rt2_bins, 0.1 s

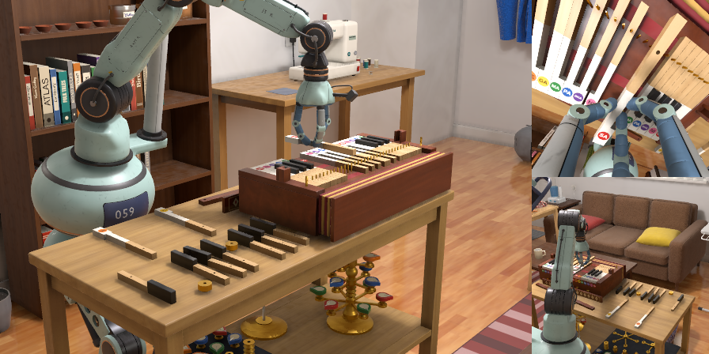R 458 266 163, -1 -1 -100, -1 -100 1, 15, tips 0 -13 148, 14 10 147, -13 10 148. Base. Camera 1543 -1056 602, -66 69 -30, 73 69 -1

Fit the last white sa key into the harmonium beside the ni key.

0 130 132 124 128 128 128 254 128 128 128 128 128 128 128 128 128 128 128 128
